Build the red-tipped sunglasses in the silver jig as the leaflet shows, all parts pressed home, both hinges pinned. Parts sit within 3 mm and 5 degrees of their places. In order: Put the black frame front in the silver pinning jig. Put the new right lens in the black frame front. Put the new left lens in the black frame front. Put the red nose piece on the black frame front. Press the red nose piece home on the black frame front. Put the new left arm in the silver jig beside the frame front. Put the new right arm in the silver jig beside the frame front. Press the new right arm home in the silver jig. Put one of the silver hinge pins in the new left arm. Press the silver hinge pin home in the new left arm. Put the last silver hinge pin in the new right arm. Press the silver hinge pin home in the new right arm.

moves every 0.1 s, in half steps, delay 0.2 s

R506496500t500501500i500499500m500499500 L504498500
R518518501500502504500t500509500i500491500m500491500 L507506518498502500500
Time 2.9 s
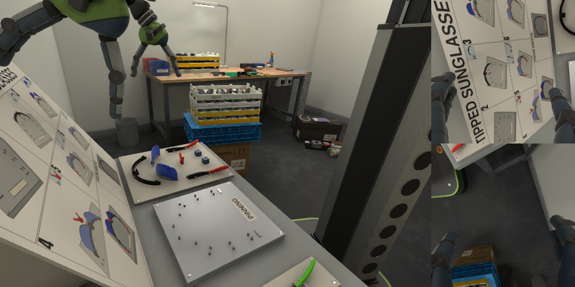C525 R445528448500600500402500481126t500425646i512574647m488574647e509442456 L445516327453588491586548517126t500575645i512426647m488426647e541454346

R540550505498506512500t500512500i500488500m500488500 L514520544494508498500
R570576510499508520500t500511500i500489500m500489500 L522534569490512496500
R593584515499512526500t500510499i500490499m500490499 L531540587488516494500
R611574518497512528500t500511500i500489500m500489500 L537544599486518492500
R623560518497514528500t500511500i500489500m500489500 L544548605486522492500
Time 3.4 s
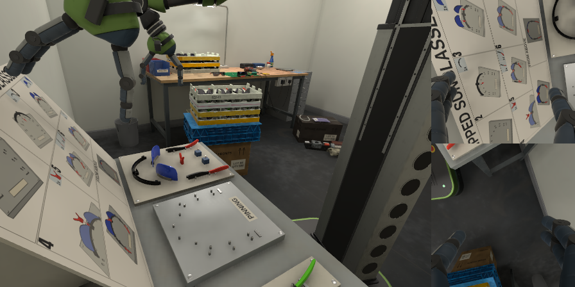C525 R452537448493600500401493484106t500438646i512561647m488561647e518452457 L446520334454588490588547511126t500575645i512426647m488426647e543456349

R631540517497512526500t500512500i500488500m500488500 L548552606484522493500
R635520517497512524500t500511500i500489500m500489500 L554554606484524493500
R631502517497512522500t500511500i500489500m500489500 L560554606482524495500
R623488516497510520500t500512500i500488500m500488500 L566552604482526495500
R592484511496508514500t500512500i500488500m500488500 L572550602480528497500
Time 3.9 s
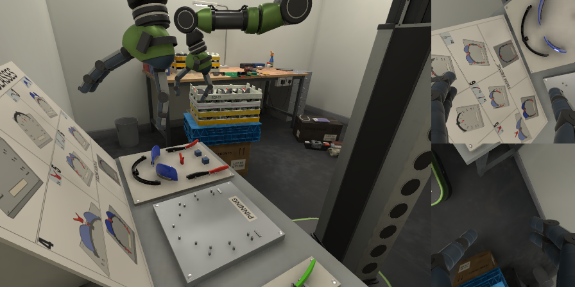C525 R477547452474597499404474494071t500455646i512544647m488544647e556474463 L456531357457589487590542492126t500575645i512426647m488426647e549461360

R554488506498504508500t500512500i500488500m500488500 L575548597480528497500
Rt500512500i500488500m500488500 L579550595478530499500
Rt500504499i500497499m500497499 L581548591478530499500
Rt500515495i500489497m500489497 L589548587478532501500
Rt500503499i500498499m500498499 L595544581478534501500
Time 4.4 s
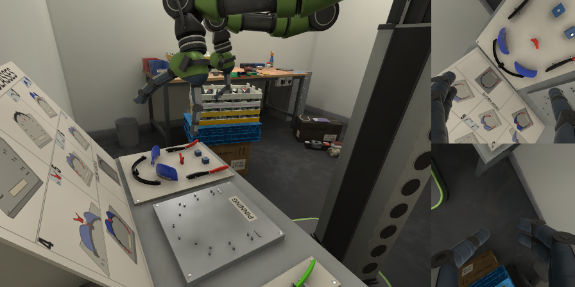C525 R491545454466594499406466498036t500473646i512526647m488526647e579478466 L471542378456588482587537468126t500575645i512426647m488426647e560467369

Rt500512497i500490498m500490498 L603542576476536503500
Rt500498502i500499501m500499501 L603538570476536505500
Rt500505499i500495500m500495500 L604536562476538507500
Rt500513495i500489497m500489497 L602534557478538507500
Rt500496502i500502501m500502501 L600530549478538509500
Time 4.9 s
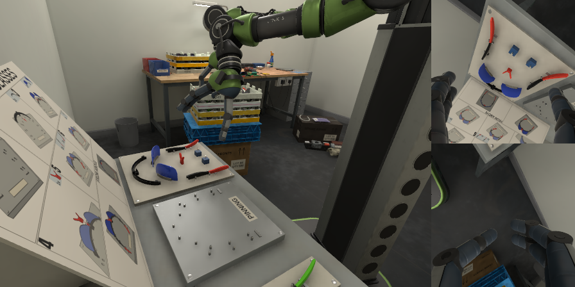C525 R491545454466594499406466498020t500482644i512519645m488519645e579478466 L491551394449584479575530441126t500575645i512426647m488426647e575473374

L597526541478538509500
Rt500489504 L595522533478538511500
L593518527480540511500
L589516521482540513500
L585514517482540513500
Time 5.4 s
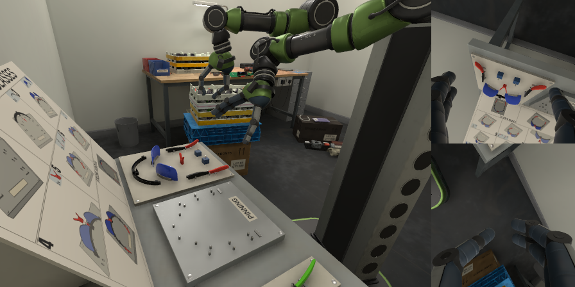C525 R491545454467594499406467498024t500479646i512520646m488520646e579478466 L511557404438577481553523419126t500575645i512426647m488426647e590476372

L581510513484540515500
L578508509484540515500
L574504505487540516500
L570502504487540516500
L564500500489538516500
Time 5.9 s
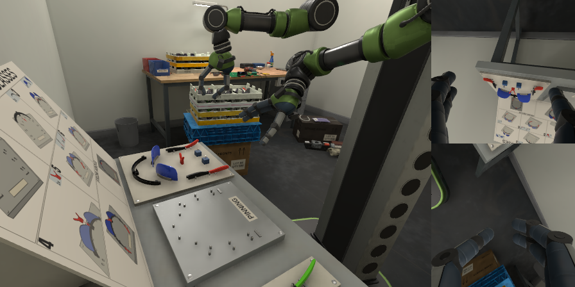C525 R491545454467594499406467498025t500478646i512521646m488521646e578478466 L528559408427568492525516404126t500575645i512426647m488426647e600478363

L558498498488536514500
L552498498490534512500
L544496496492530512500
L532496497494524508500
hold
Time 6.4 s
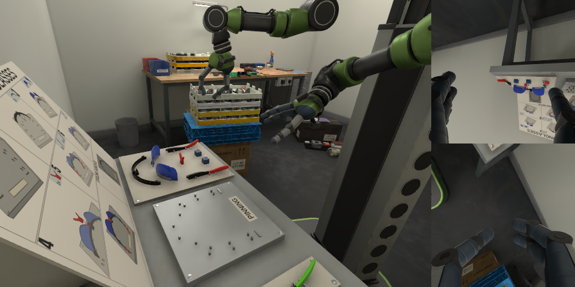C525 R491545454467594499406467498025t500478646i512521646m488521646e578478466 L540559408420560507497508400126t500575645i512426647m488426647e605478353

hold
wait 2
L502500500
L504500500
R504498500
hold
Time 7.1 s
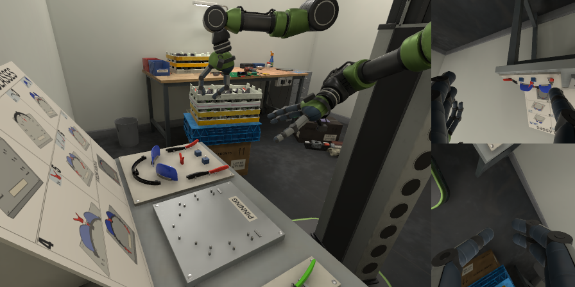C525 R491545454467594499406467498025t500478646i512521646m488521646e578478466 L543558408419558512489506401126t500575645i512426647m488426647e606478348

L504500500
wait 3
B501500501
B505502509
B512505522
B520509538
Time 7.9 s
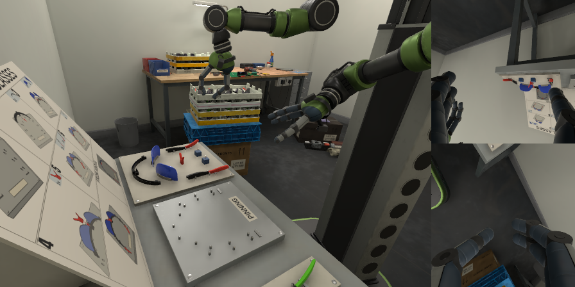C525 R491545454467594499406466498025t500478646i512521646m488521646e578478466 L544559408419558512489506401126t500575645i512426647m488426647e605478348

B527513551
B533516562
B537518570
B539519575
L502498500500500502500 B539520576
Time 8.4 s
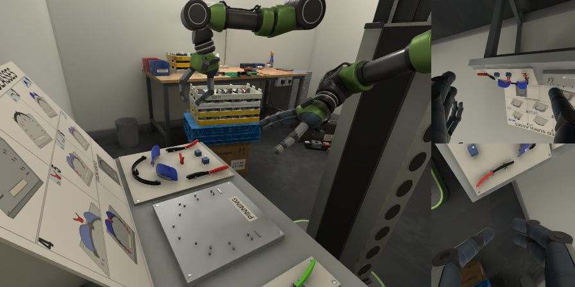C525 R476545424467594493408466482025t500478646i512521646m488521646e562478453 L535559388418558498506506400126t500575645i512426647m488426647e606478341

B537519573
B534517567
B529514557
B524511545
B516508532
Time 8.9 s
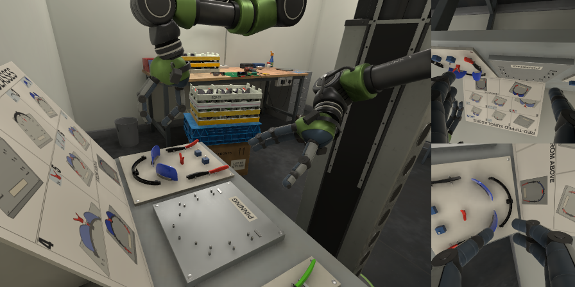C525 R462545378470594486414467461026t500478646i512521646m488521646e538478424 L528559357421557479530506405126t500575645i512426647m488426647e609478327

B508504517
hold
hold
hold
hold
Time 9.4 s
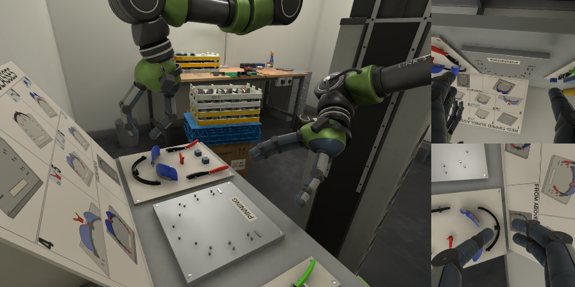C525 R461545358471594483419467452026t500478646i512521646m488521646e531478412 L529559344423557471539507408126t500575645i512426647m488426647e612478322

hold
hold
hold
hold
hold
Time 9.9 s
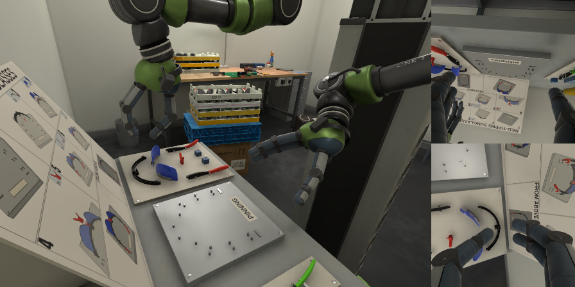C525 R460545359471594483419467452026t500478646i512521646m488521646e531478412 L528559344423557471539506408126t500575645i512426647m488426647e612478323

R502500502 L502502502
R502512500e500512500 L502512500e500512500
R500528500e500528500 L500528500e500528500
R502540500e500542500 L500538500e500542498
R502538500e500542500 L502538500e502542498
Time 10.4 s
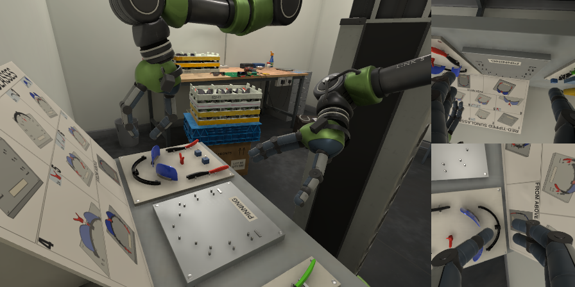C525 R460546359471594483419466452026t500478646i512521646m488521646e531479412 L528560344423557471539506408126t500575645i512426647m488426647e611478323

R502524502e500528500 L502524502e502528498
R502510502
L502502502
hold
hold
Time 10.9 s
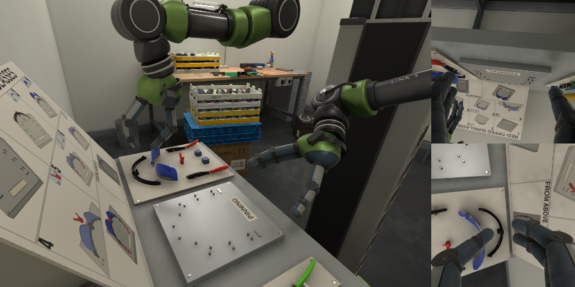C525 R460552359471594483419466452026t500478646i512521646m488521646e531486412 L528565345423557471539506408126t500575645i512426647m488426647e612485322

R492506506502500496500
R480516515506500490500
R461530527509500482500
R449542536513500478500
R449552536515500475500
R457556532513502478500
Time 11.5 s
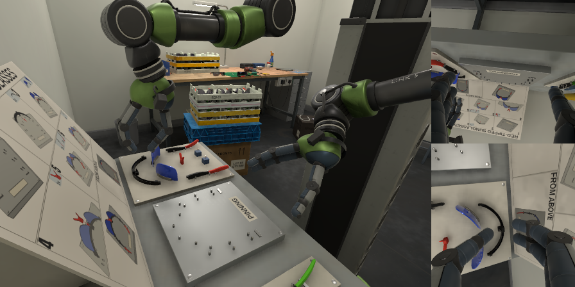C525 R457555362477596486417474451026t500478646i512521646m488521646e527485409 L529565345423557471539506408126t500575645i512426647m488426647e612485323

R473554521510502486500
R488544512506500492500
R498528504
R502512502
R502502500
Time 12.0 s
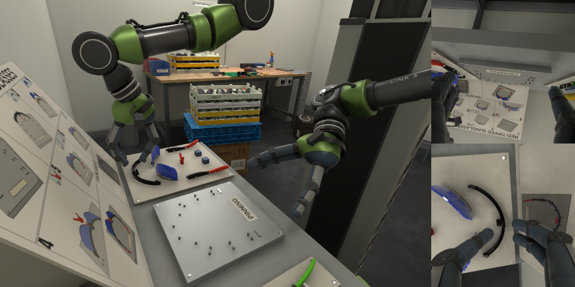C525 R450566367490599493414488450026t500478646i512521646m488521646e512482402 L528566345423557471539506408126t500575645i512426647m488426647e612485323

hold
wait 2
R502508500
R502518500
R502524500
R502524500
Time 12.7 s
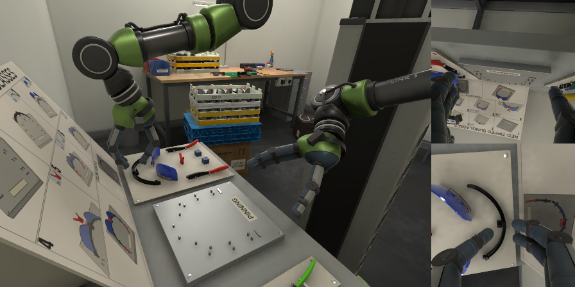C525 R450568367490599494414488450026t500478646i512521646m488521646e511482401 L528566345423557471539506408126t500575645i512426647m488426647e612485323

R502520500
R500514500498500502500
hold
hold
R502500500500500500500
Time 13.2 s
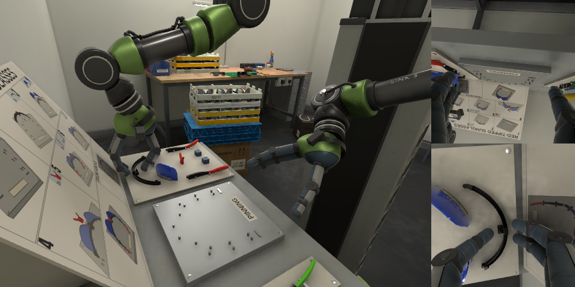C525 R450573367490599494414488450026t500478646i512521646m488521646e509481400 L528566345423557471539506408126t500575645i512426647m488426647e612485323

hold
Rt500505500i500496500m500496500
R502498500
Rt500505500i500495500m500495500
Rt500505500i500495500m500495500
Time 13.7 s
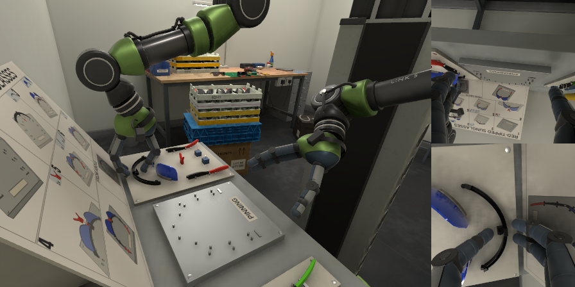C525 R449573367490599493414488450025t500478646i512521646m488521646e509481400 L528566345423557471539506408126t500575645i512426647m488426647e612485323

Rt500505500i500495500m500495500
Rt500505500i500495500m500495500
Rt500505500i500495500m500495500
Rt500501500i500495500m500499500
Rt500503499i500499499m500498499
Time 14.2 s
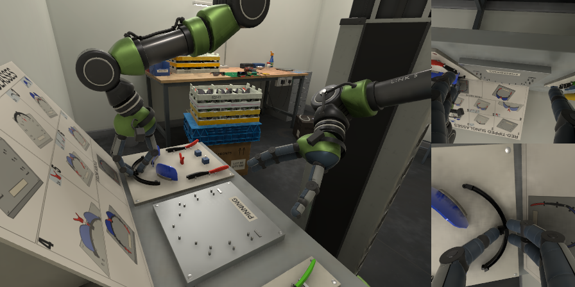C525 R450573367490599493414488450009t500487646i512513647m488513647e509481400 L528566345423557471539506408126t500575645i512426647m488426647e612485323

Rt500505497i500498498m500496498
Rt500505498m500497499
Rt500503498i500498499
Rt500503499
Rm500497499
hold
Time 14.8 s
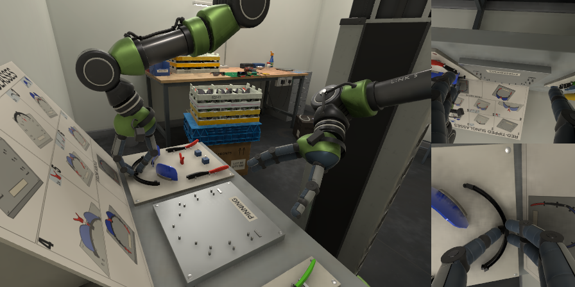C525 R450573367490599493414488450007t500488645i512512646m488512647e509481400 L528566345423557471539506408126t500575645i512426647m488426647e612485323

hold
R502488502
R502478500
R504462500496500506500
R508452496494500510500
R523438481491500516500m500496499
R537432461489500518500
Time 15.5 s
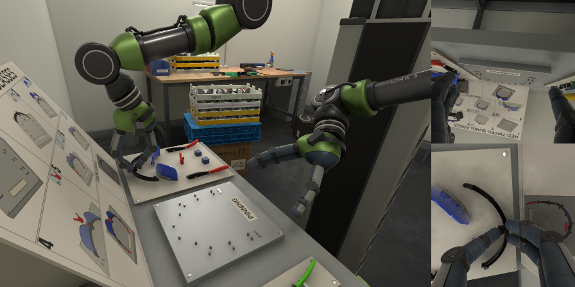C525 R449569367488599493414486450007t500488645i512512646m488512647e511482401 L528566344423557471539506408126t500575645i512426647m488426647e612485323

R556446436488500514500m500496498
R569468418490500506500i500497499
R577488405t500504498
R579496401496500496500m500497499
R581498401496500496500
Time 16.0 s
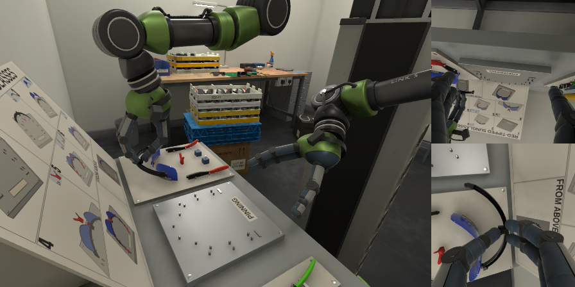C525 R459559356479597486416475452006t500488645i512511646m488512646e523485406 L529566345423557471539506408126t500575645i512426647m488426647e612485323

R581498401496498496500
R581498401494498496500
R581502401496500494500
R571522411504500490500
R557542426514500488500
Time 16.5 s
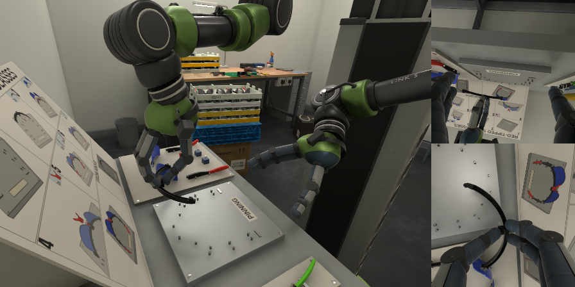C525 R475558334481597483416475452006t500488645i512511646m488512646e524484402 L528566344423557471539506408126t500575645i512426647m488426647e612485323

R536552453518500487500
R519548475516500489500
R508532492510500492500
hold
hold
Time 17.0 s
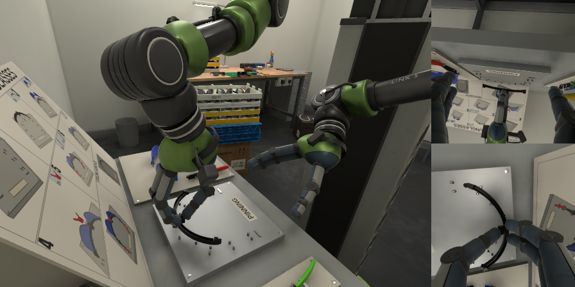C525 R485566322487599492414485451006t500488645i512511646m488512646e519481389 L528566344423557471539506408126t500575645i512426647m488426647e612485323

hold
hold
hold
R500504502500498500500
R500508502502496498500
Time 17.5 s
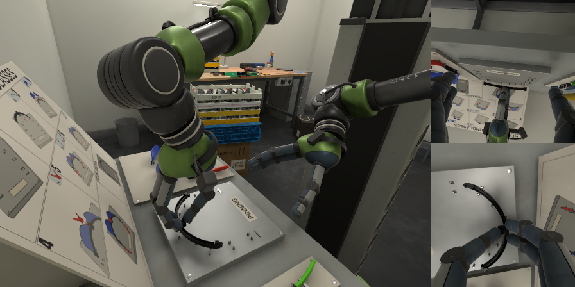C525 R485568322490599494414488450006t500488645i512511646m488512646e517480386 L529566345423557471539506408126t500575645i512426647m488426647e612485323

R500512502
R500512502
R502512502500498500500
R502510502
hold
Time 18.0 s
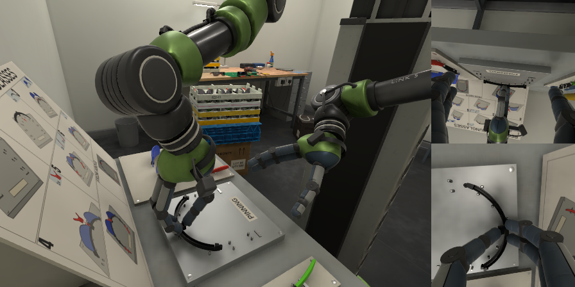C525 R485571322491599494415489449006t500488645i512511646m488512646e516479384 L528566344423557471539506408126t500575645i512426647m488426647e612485323

hold
hold
R502508502498500504500t500505499i500497499m500495498
R504514504494500508500t500509497i500493498m500491497
R504520506492500510500t500514494i500489496m500487495
R506526508492500510500t500510496i500493498m500491496
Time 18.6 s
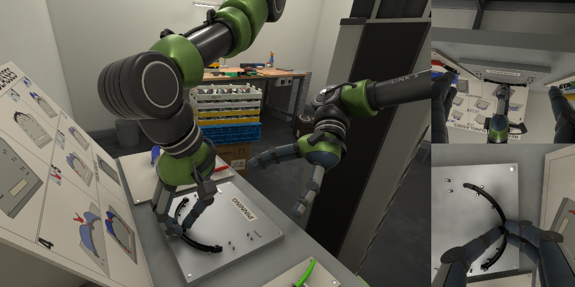C525 R485572322490599494415488448006t500489645i512511646m488512646e516479384 L529566344423557471539506408126t500575645i512426647m488426647e612485323

R506532510494500510500t500506498i500496499m500496498
R506536510494500510500t500503499i500497500m500497499
R504536510498500508500
hold
hold
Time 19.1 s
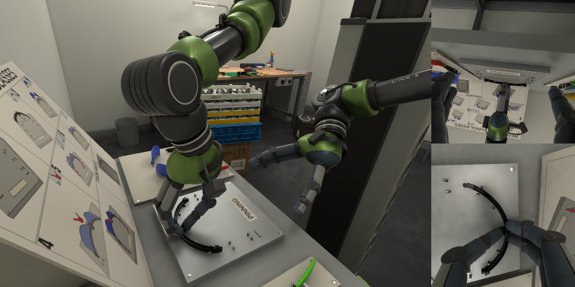C525 R485572323481597487417477450006t500490644i512513645m488514646e520481389 L529565345423557471539506408126t500575645i512426647m488426647e611485323

hold
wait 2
R500526506506500494500
R498518504510500490500
R498510502512500486500
R496504500512498486500
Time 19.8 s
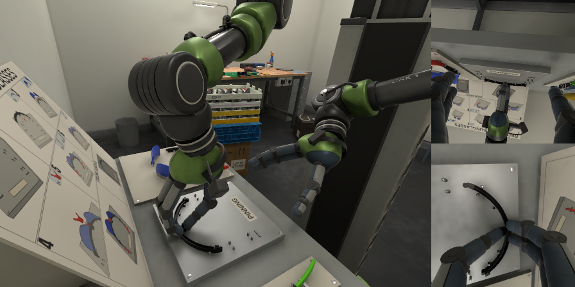C525 R486573323480597486417475450006t500491643i512513644m488514646e521482391 L529565345423557471539506408126t500575645i512426647m488426647e611485323

R498498500512498486500
R498494500510500488500
R500494500t500504499
R500494500
Rt500506498
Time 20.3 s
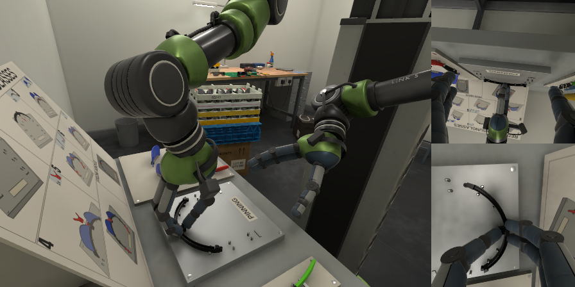C525 R485572322489599492416487448005t500489644i512511646m488512646e517480385 L528566344423557471539506408126t500575645i512426647m488426647e612485322

Rt500507498i500496499
hold
Rt500508497i500494498m500494498
Rt500508496i500493497m500493498
Rt500509496i500492497
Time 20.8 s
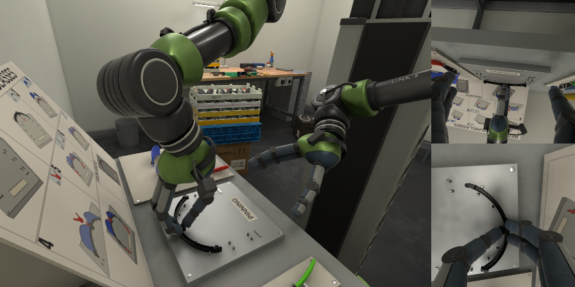C525 R485571322491599494415489448005t500490645i512511647m488512646e516479384 L529565344423557471539506408126t500575645i512426647m488426647e612485322

R500498502t500510496m500492497
R500492502t500509496
R502486502t500507497i500495498m500493497
R502482502t500505498m500494498
R502484500t500504498i500497498
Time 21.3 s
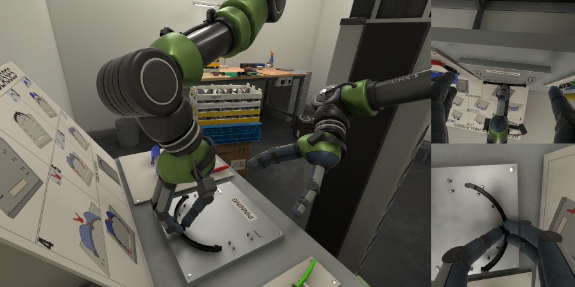C525 R485571322491599494415489448004t500491644i512510646m488512647e516479385 L529565344423557471539506408126t500575645i512426647m488426647e612485322

Rt500504499i500497499m500495498
Ri500498499
Rt500504499m500496499
hold
hold
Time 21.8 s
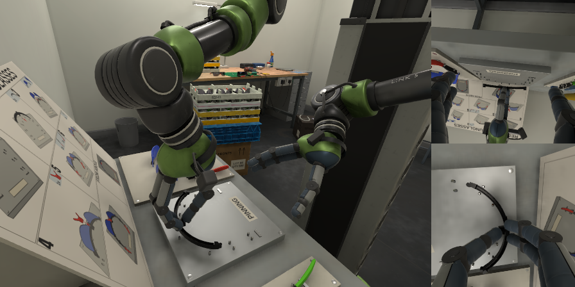C525 R485568322491599494415489448004t500490645i512510646m488512647e517479386 L529565344423557471539506408126t500575645i512426647m488426647e612485323

R502504504494496498500
R502508506488494496500
R502512506488494496500
R502514504
R502512502496500498500i500499499
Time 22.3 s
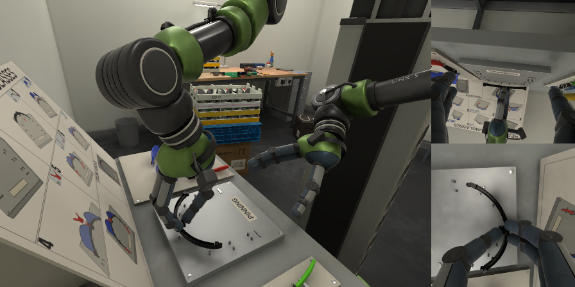C525 R485569322492599491416488447005t500490645i512510646m488513647e517480387 L528566344423557471539506408126t500575645i512426647m488426647e612485323

R500512502
hold
hold
R502500502
hold
